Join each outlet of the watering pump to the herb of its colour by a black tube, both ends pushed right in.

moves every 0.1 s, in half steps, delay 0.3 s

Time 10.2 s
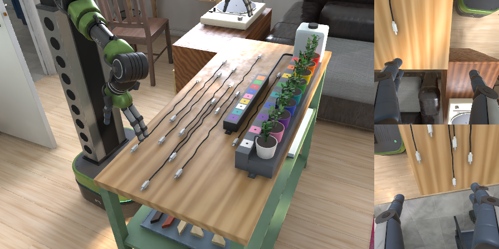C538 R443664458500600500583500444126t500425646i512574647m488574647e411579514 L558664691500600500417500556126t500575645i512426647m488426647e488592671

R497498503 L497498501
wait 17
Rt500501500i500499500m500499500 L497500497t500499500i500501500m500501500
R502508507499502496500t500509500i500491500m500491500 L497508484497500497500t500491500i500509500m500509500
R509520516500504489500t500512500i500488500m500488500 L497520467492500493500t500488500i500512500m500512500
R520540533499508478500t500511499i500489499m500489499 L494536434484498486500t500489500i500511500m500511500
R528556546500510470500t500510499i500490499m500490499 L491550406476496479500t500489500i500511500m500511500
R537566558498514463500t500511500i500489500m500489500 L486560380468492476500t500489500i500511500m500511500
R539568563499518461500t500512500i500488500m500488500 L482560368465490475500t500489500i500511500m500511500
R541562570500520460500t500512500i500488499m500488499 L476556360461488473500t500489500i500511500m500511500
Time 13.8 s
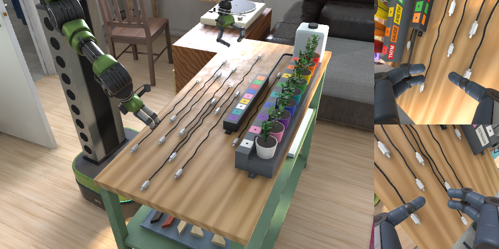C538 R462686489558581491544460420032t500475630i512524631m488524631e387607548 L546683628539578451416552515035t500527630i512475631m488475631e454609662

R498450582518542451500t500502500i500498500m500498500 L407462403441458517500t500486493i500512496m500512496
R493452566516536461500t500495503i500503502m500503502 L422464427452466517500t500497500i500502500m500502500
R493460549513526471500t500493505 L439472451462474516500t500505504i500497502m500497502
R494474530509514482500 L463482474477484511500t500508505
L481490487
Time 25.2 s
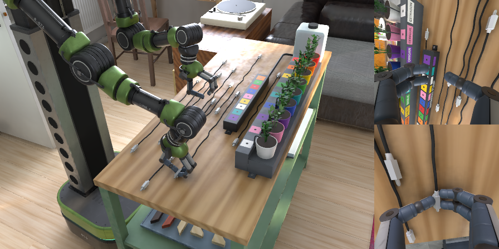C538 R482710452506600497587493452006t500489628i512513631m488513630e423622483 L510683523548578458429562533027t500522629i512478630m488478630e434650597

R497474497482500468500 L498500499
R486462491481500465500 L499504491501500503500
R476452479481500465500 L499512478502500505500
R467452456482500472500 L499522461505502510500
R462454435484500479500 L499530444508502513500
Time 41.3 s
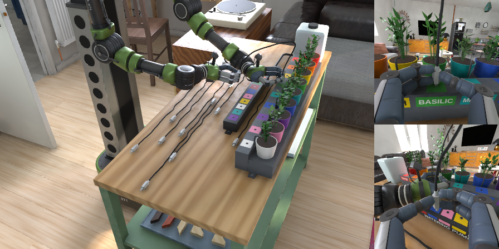C538 R544678554599517503503497400007t500488629i512512630m488512631e414650573 L587686551583500444444503417007t500512629i512488630m488488630e495639644

hold
hold
hold
hold
hold
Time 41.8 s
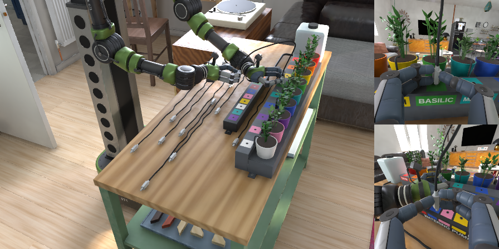C538 R544678554599517503503497400007t500488629i512512630m488512631e414650573 L587687551583500444444503417007t500512629i512488630m488488630e495639644

L499502502503500503500
L499502502505500504500t500489494i500512492m500511493
L497504501505500504500t500482487i500517488m500517488
Rt500506497 L497508501505500504500t500481486i500518487
L497514503t500481487i500519487m500518487
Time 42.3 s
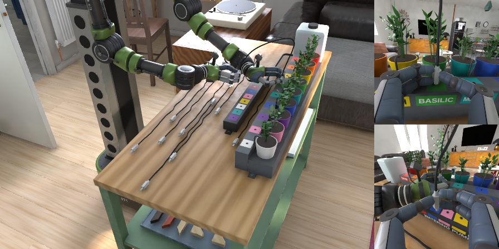C538 R544678554599517503503497400007t500488629i512512630m488512631e414650573 L587687551583502444444504417006t500512629i512488630m488488630e495639644

L494520504t500484491
L494528506i500520486
L493534508
L493536508t500482486i500518489m500518489
L493538508
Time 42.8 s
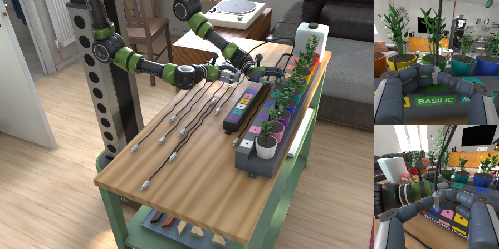C538 R544678555599517503503497400007t500488629i512512630m488512631e414650573 L587687550583503444444504417004t500509626i512488631m488488631e495639644

hold
hold
Rm500493495
hold
hold
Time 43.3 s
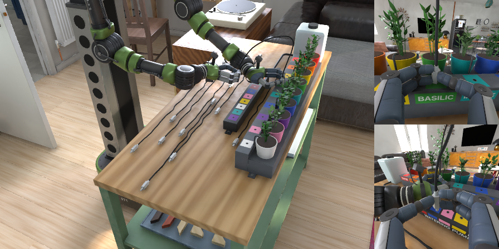C538 R544678555599517503503497400007t500488629i512512630m488512631e414650572 L587688550583503444444505417004t500509626i512487631m488488631e497638642

hold
hold
hold
hold
hold
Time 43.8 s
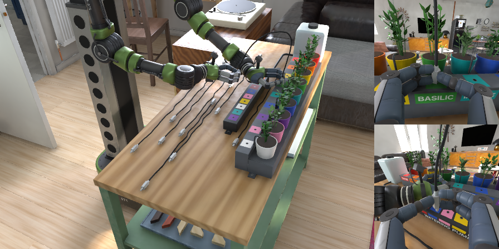C538 R544678555599517503503497400007t500488629i512512630m488512630e414650572 L587688550583503444444505417004t500509626i512487631m488488631e497638642

R500500500 L496516505501500503500t500488492i500513493m500512493
R498500499 L497502501500500500500t500497499i500503499m500503499
L497500501t500501500i500499500m500499500
Lt500503500i500498500m500498500
L497500501t500504500i500497500m500497500
L492500504t500506501i500495500m500494500
L485498507t500508502i500495499m500494500
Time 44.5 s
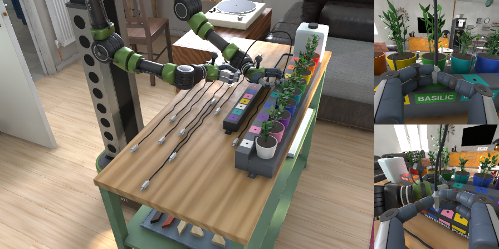C538 R544678554599517503503497400007t500488629i512512630m488512630e414650573 L587688550583503445444506417006t500510626i512486631m488487631e495639643

L473494516499502502500t500506502i500497499m500494500
L456482527501502503500t500503502i500500499
L440470538502502505500t500504501i500498500m500495499
L421464554504500506500t500504501m500497499
L405462568506500508500m500499500
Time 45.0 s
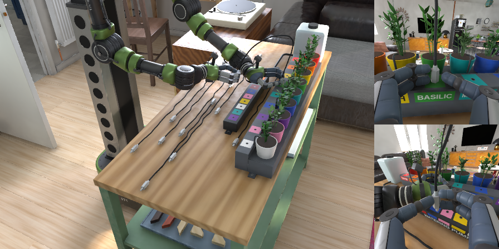C538 R544678554599517503503497400007t500488629i512512630m488512630e414650573 L585688551583504444444505417021t500518628i512481630m488480631e491642647

R501500504 L404460578m500501500
R506500506501500498500 L417454583504502501500
R519504513499500496500 L461444586504510495500
R531508520 L506436589508516488500
R541514528499500496500 L548438598514522484500
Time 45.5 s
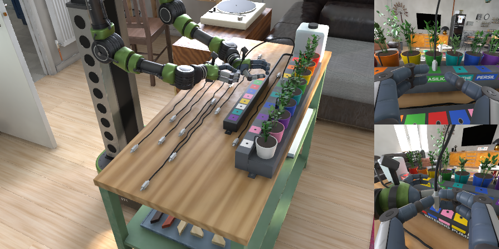C538 R544678555599517503503497400007t500488629i512512630m488512630e414650573 L569682562582509444443505418027t500522629i512479631m488478630e470650665

R545514533500500494500 L566446611521524484500
R547516536 L572460626526524486500
R544516537500500494500 L564474640531522492500
R540514536 L551488648534518495500
R535514534 L541500653535514502500
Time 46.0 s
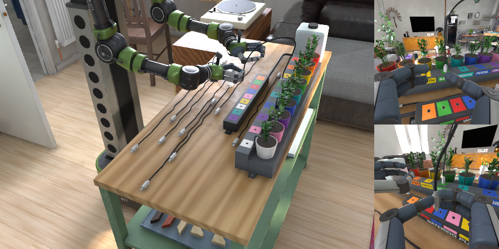C538 R552680560599513503503497400007t500488629i512512630m488512630e419650571 L574670583574509434433518428027t500523629i512479631m488478630e466650670

R533512533t500506498i500491494 L529508655536512507500
R529514532501500498500 L520512656537508509500
R530512530499500497500 L510516656536506513500
R526512528 L500518655535504515500
R524512528 L490516652534502518500
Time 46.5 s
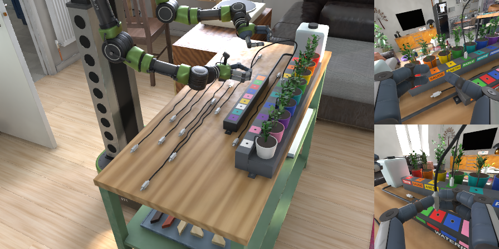C538 R559683567599511503503497400007t500487630i512512630m488512630e426649570 L581670613567525430426533442027t500523629i512479631m488478630e471650671

R522514527 L484514645531500520500
R522520523499500496500 L481512623525498520500
R524526517498500493500 L483510594520498516500
R520528509499500491500 L488506557
R515526505501500492500 L494502528507498505500
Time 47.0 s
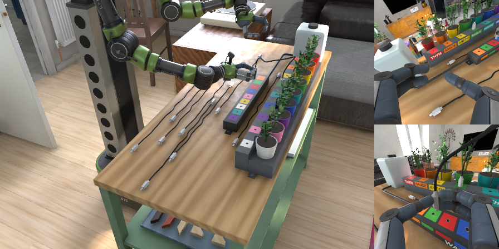C538 R564686572599510503503497400007t500487630i512512630m488512630e431647570 L580673640562546436421536450027t500523629i512479631m488478630e474649674

R508518501
hold
hold
hold
hold
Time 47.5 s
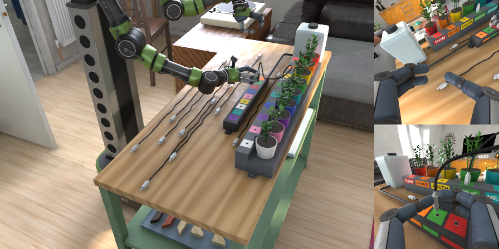C538 R568691573600505502503496400007t500487630i512512630m488512630e438645569 L579675650560554440420535451027t500523629i512479631m488478630e475649675

hold
hold
L496498499
L497496497
hold
hold
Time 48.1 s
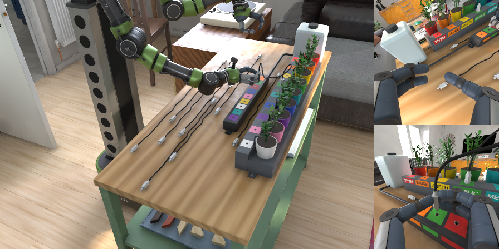C538 R568691573600505503503497400007t500487630i512512630m488512630e439645569 L578675650560554440420535451027t500523629i512479631m488478630e475649675

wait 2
R496504501
R496510501
R496514501
R496514501498500499500
R498514499
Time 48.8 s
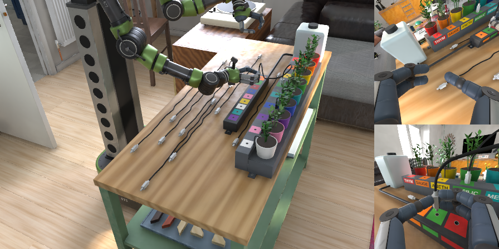C538 R568691573600505502503497400007t500487630i512512630m488512630e439645569 L578675650560554440420535451027t500523629i512479631m488478630e475649675

R498514499
R498512499
R496510501
R496510501
L498500499
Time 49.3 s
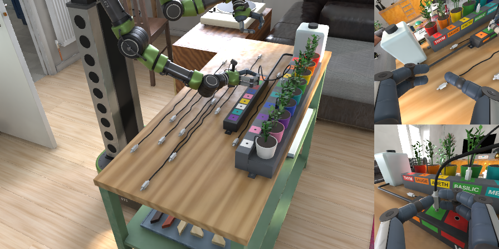C538 R568694573600504502503496400007t500487630i512512630m488512630e441644569 L578674650560554440420535451027t500523629i512479631m488478630e475649675

Rt500508496i500492495m500494496
hold
hold
hold
hold
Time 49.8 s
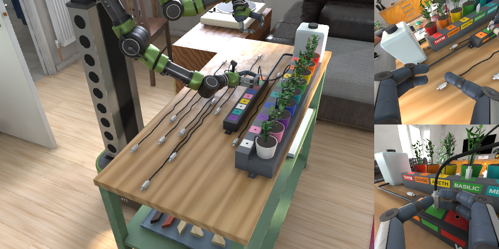C538 R568695574600504503503496400007t500487630i512512630m488512630e442644569 L578675650560554440420535451027t500523629i512479631m488478630e475649675

hold
hold
R496502499
Rt500512492i500489492m500490494
R496502499499500502500t500519486i500483489m500484491
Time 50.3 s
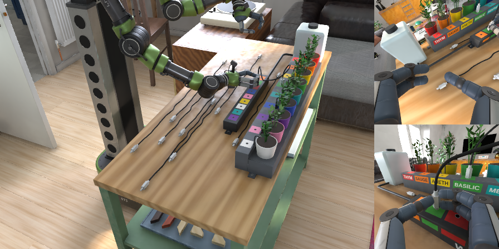C538 R568695574600504502503496400007t500487630i512512630m488512630e442644569 L578675650560554440420535451027t500523629i512479631m488478630e475649675

R497502501499500504500t500521484i500482487m500483489
R497506501498500506500t500519486
R496510501t500517490i500480486m500482487
R494516500t500516490
R494524500
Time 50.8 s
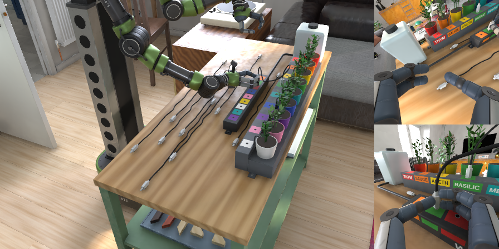C538 R568695574600505502503496400004t500491627i512512631m488512631e441644569 L578675650560554440420535451027t500523629i512479631m488478630e475649675

R491530501
R489534500t500518486i500482489m500483489
R489536500
R489536500
R490530499
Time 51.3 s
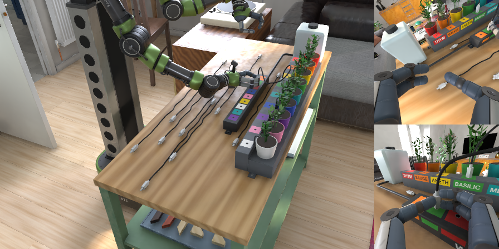C538 R568696574600506503503495400004t500491626i512512631m488512631e443643568 L578674650560554440420535451027t500523629i512479631m488478630e475649675

hold
hold
hold
R494514500501500503500t500515490i500485491m500485491
R496502501500500500500t500506496i500494497m500494497
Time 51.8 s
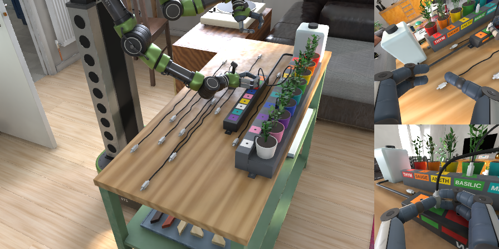C538 R568697574600505503503494400004t500491626i512513631m488512631e445643568 L578674650560553440420535451027t500523629i512479631m488478630e475649675

R498500499t500499500i500501500m500501500
Rt500498500i500502500m500502500
Rt500497500i500503500m500503500
R494500500t500496500i500504500m500505500
R487498500t500493502i500505500m500507500
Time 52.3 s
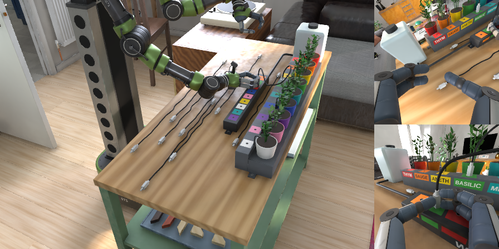C538 R568697574600506503503494400007t500489626i512514631m488513631e443644569 L578675650560554440420535451027t500523629i512479631m488478630e475649675

R475494499t500492503i500503500m500507500
R460482500501500503500t500495502
R444466501502498507500t500495502i500503500m500506500
R435442504501496515500m500503500
R429424502499496521500m500501500
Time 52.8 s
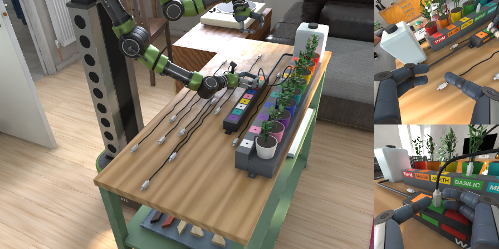C538 R565696574600506503503494400021t500481629i512519631m488520631e439645569 L579675650560554440420535451027t500523629i512479631m488478630e475649675

R422414491496498528500i500501499m500499500
R418414475491500531500
R412428449482502532500m500499500
R406442426473504533500
R400462407469508533500
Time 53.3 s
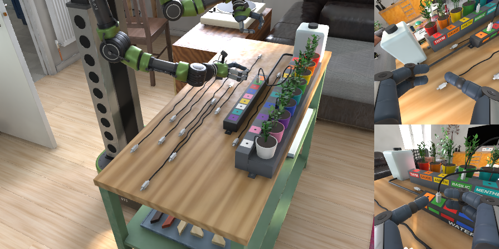C538 R552684573598521505506493400027t500478630i512521631m488522631e417650573 L578675650560554440420535451027t500523629i512479631m488478630e475649675

R396474399468510535500
R396482399470514536500
R400486405473516535500
R416490421479516529500
R436492441484512522500
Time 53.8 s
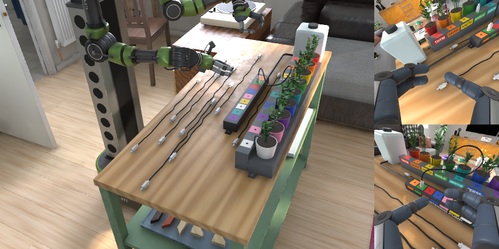C538 R531676554589544493505474404027t500478630i512521630m488522631e404650577 L578675650560554440420535451027t500523629i512479631m488478630e475649675

R462494465
R480498484495504507500
hold
R496500499
hold
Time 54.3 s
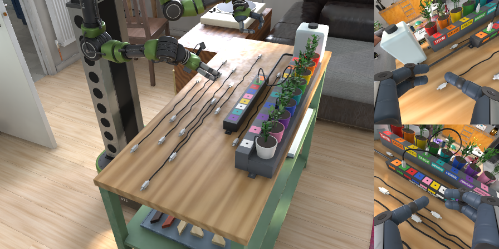C538 R521675544583553483503466406027t500478630i512521630m488522631e401650580 L578675650560554440420535451027t500523629i512479631m488478630e475649675

hold
B500497500
B500489500
B500477500
B500465501
B499455501
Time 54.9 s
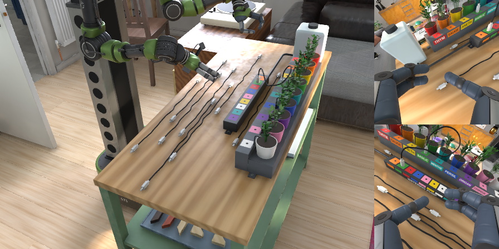C538 R520675543582554482503465406027t500478630i512521630m488522631e400650578 L577675648559554440420534451027t500523629i512479631m488478630e474649674

B499446501
B499439500
B500435500
B500434501
B500435501
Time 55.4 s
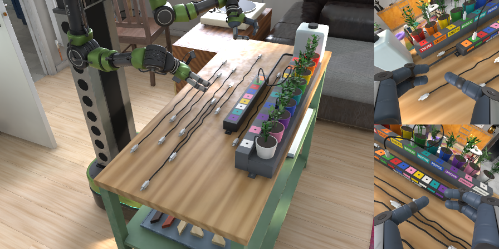C538 R508675521582554483503466406027t500478630i512521630m488522631e388650557 L565675627560554440420535451027t500523629i512479631m488478630e462649652

B499438501
B499443500
B499450500
B500460500
B500471501
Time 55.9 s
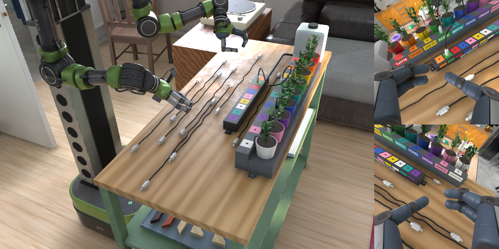C538 R492675492583554483503466406027t500478630i512521630m488522631e372650527 L549674597560554441420535451027t500523629i512479631m488478630e446649623

B500482501
hold
hold
hold
hold
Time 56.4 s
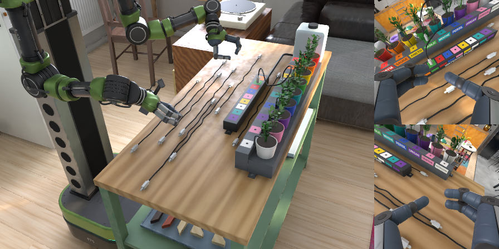C538 R485675479583554483503466406027t500478630i512521630m488522631e365650515 L542674585560554441420535451027t500523629i512479631m488478630e439649611

hold
hold
R511508493505506504500
R529518491512512508500
R560532487524524517500
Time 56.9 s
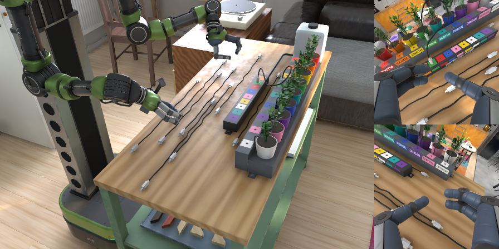C538 R486675480583554483503466406027t500478630i512521630m488522631e365650515 L542675586560554441420535451027t500523629i512479631m488478630e439649611

R586544484534536525500
R606548489542544530500
R616546497545548533500
R617536510549550535500
R617526523549550535500
